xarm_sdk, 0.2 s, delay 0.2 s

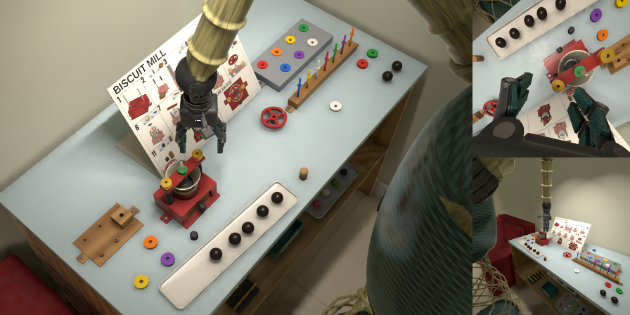R 667 -34 987, 0 1 -100, 82 58 0, 76. Base. Camera 146 552 2062, 33 -46 -83, -81 -58 0
arm.set_servo_cartesian([666.8, -34.4, 986.9, 179.8, -0.4, 125.4])
arm.set_gripper_position(576)
base.move(0.0, 0.0, 0.0)

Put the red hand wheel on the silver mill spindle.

arm.set_servo_cartesian([655.8, -127.7, 954.9, 179.7, -0.2, 123.0])
arm.set_gripper_position(748)
